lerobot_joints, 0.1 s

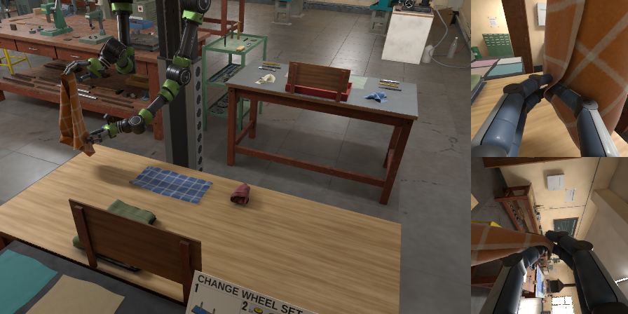R joints -31 19 107 -40 -92 42, 677 -86 1289, 90 -44 1, -1 1 100, 0, tips 0 -3 145, 12 3 147, -12 4 147. L joints -16 17 49 105 -46 -30, 691 -40 986, 94 -34 -6, -35 -93 -11, 0, tips 0 6 146, 12 -4 146, -12 -2 147. Torso joints 788. Base. Camera 1829 1107 1832, -80 -29 -53, -36 93 3
{"right_j1.pos": -30.7, "right_j2.pos": 18.9, "right_j3.pos": 107.4, "right_j4.pos": -40.4, "right_j5.pos": -91.8, "right_j6.pos": 42.3, "right_grip.pos": 0, "right_thumb_x.pos": 0.0, "right_thumb_y.pos": -2.8, "right_thumb_z.pos": 144.6, "right_index_x.pos": 11.5, "right_index_y.pos": 2.6, "right_index_z.pos": 147.3, "right_middle_x.pos": -11.5, "right_middle_y.pos": 3.8, "right_middle_z.pos": 147.1, "left_j1.pos": -15.7, "left_j2.pos": 16.5, "left_j3.pos": 49.5, "left_j4.pos": 104.8, "left_j5.pos": -46.1, "left_j6.pos": -30.3, "left_grip.pos": 0, "left_thumb_x.pos": 0.0, "left_thumb_y.pos": 6.1, "left_thumb_z.pos": 145.8, "left_index_x.pos": 11.5, "left_index_y.pos": -3.8, "left_index_z.pos": 146.1, "left_middle_x.pos": -11.5, "left_middle_y.pos": -2.4, "left_middle_z.pos": 147.2, "t1.pos": 787.8, "forward.pos": 0.0, "left.pos": 0.0, "turn_left.pos": 0.0}

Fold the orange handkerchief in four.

{"right_j1.pos": -30.0, "right_j2.pos": 17.8, "right_j3.pos": 109.6, "right_j4.pos": -39.0, "right_j5.pos": -92.4, "right_j6.pos": 40.5, "right_grip.pos": 0, "right_thumb_x.pos": 0.0, "right_thumb_y.pos": 24.0, "right_thumb_z.pos": 126.7, "right_index_x.pos": 11.5, "right_index_y.pos": -22.2, "right_index_z.pos": 132.6, "right_middle_x.pos": -11.5, "right_middle_y.pos": -19.8, "right_middle_z.pos": 133.4, "left_j1.pos": -15.1, "left_j2.pos": 13.6, "left_j3.pos": 56.3, "left_j4.pos": 97.4, "left_j5.pos": -44.7, "left_j6.pos": -23.8, "left_grip.pos": 0, "left_thumb_x.pos": 0.0, "left_thumb_y.pos": -23.6, "left_thumb_z.pos": 126.1, "left_index_x.pos": 11.5, "left_index_y.pos": 18.1, "left_index_z.pos": 133.6, "left_middle_x.pos": -11.5, "left_middle_y.pos": 22.2, "left_middle_z.pos": 132.3, "t1.pos": 787.8, "forward.pos": 0.1, "left.pos": 0.1, "turn_left.pos": 0.0}
